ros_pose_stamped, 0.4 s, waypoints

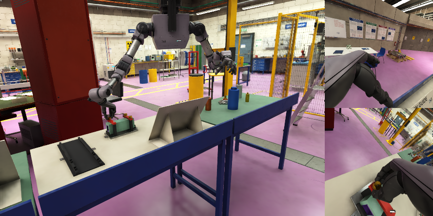R 302 -519 129, 0 0 -100, -82 57 0, 23, tips 15 25 124, 22 64 125, 5 64 126, -11 40 66, -27 38 59. L 459 262 427, 40 -63 -66, -92 -32 -24, 96, tips 15 12 123, 26 -105 124, 5 -106 125, -16 -106 122, -40 -102 103. Base. Camera 1669 -280 569, -95 11 -28, 12 99 -4
right_pose: {position: {x: 0.3020, y: -0.5187, z: 0.1288}, orientation: {x: -0.463, y: 0.886, z: 0.000, w: 0.001}}
right_gripper: {position: 0.0235}
right_thumb: {thumb_x: 0.0149, thumb_y: 0.0253, thumb_z: 0.1244}
right_index: {index_x: 0.0220, index_y: 0.0640, index_z: 0.1252}
right_middle: {middle_x: 0.0050, middle_y: 0.0637, middle_z: 0.1259}
right_ring: {ring_x: -0.0113, ring_y: 0.0401, ring_z: 0.0657}
right_little: {little_x: -0.0271, little_y: 0.0377, little_z: 0.0592}
left_pose: {position: {x: 0.4590, y: 0.2617, z: 0.4270}, orientation: {x: 0.716, y: -0.566, z: 0.386, w: 0.137}}
left_gripper: {position: 0.0960}
left_thumb: {thumb_x: 0.0151, thumb_y: 0.0120, thumb_z: 0.1231}
left_index: {index_x: 0.0259, index_y: -0.1055, index_z: 0.1244}
left_middle: {middle_x: 0.0050, middle_y: -0.1063, middle_z: 0.1253}
left_ring: {ring_x: -0.0161, ring_y: -0.1064, ring_z: 0.1217}
left_little: {little_x: -0.0397, little_y: -0.1021, little_z: 0.1031}
base: {forward: 0.0000, left: 0.0000, turn_left: 0.000}

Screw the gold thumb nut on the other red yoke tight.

right_pose: {position: {x: 0.3021, y: -0.5187, z: 0.1286}, orientation: {x: -0.298, y: 0.954, z: 0.000, w: 0.001}}
right_gripper: {position: 0.0053}
right_thumb: {thumb_x: 0.0158, thumb_y: 0.0413, thumb_z: 0.1204}
right_index: {index_x: 0.0208, index_y: 0.0548, index_z: 0.1230}
right_middle: {middle_x: 0.0050, middle_y: 0.0560, middle_z: 0.1225}
right_ring: {ring_x: -0.0113, ring_y: 0.0401, ring_z: 0.0637}
right_little: {little_x: -0.0273, little_y: 0.0375, little_z: 0.0586}
left_pose: {position: {x: 0.4593, y: 0.2619, z: 0.4270}, orientation: {x: 0.713, y: -0.566, z: 0.391, w: 0.136}}
left_thumb: {thumb_x: 0.0150, thumb_y: 0.0119, thumb_z: 0.1231}
left_index: {index_x: 0.0259, index_y: -0.1054, index_z: 0.1244}
left_middle: {middle_x: 0.0050, middle_y: -0.1062, middle_z: 0.1253}
left_little: {little_x: -0.0397, little_y: -0.1020, little_z: 0.1032}
base: {forward: 0.0004, left: 0.0000, turn_left: 0.000}
